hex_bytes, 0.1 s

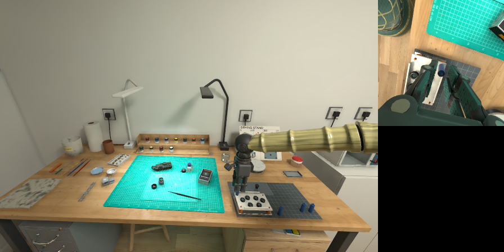R 242 542 553, 1 100 -1, 3 1 100, 25. Base. Camera 647, 0 38 92, 100 0 0

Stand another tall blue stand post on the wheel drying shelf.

7BC7E274E800800800C6E800800800
